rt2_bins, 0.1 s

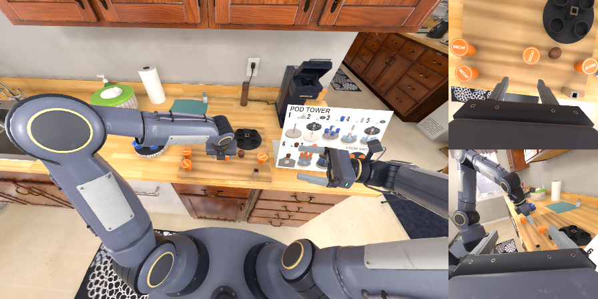R 332 -218 1163, 26 95 -18, 96 -28 -7, 110. L 432 45 1031, 29 2 -96, 5 -100 0, 62. Base. Camera 48 5 1548, 63 5 -77, 8 -100 0

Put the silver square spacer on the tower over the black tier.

0 128 128 128 128 128 128 0 124 110 128 127 128 126 111 128 128 128
